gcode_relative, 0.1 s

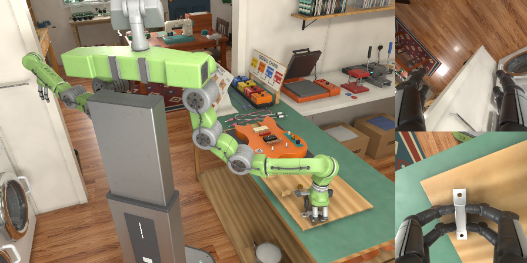R 68 -664 14, 0 0 -100, 94 34 0, 15, tips 18 -16 129, 18 15 130, -18 15 130, -18 -15 130. L 331 791 305, 49 23 -84, -87 19 -45, 126, tips 18 74 147, 18 -74 147, -18 -74 147, -18 74 147. Base. Camera -885 -552 966, 79 31 -52, 33 -94 -5

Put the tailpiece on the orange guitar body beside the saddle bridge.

T1 G91 G1 X0.2 Y-0.5 Z6.2 A0.0 B0.0 C0.0 S0.2
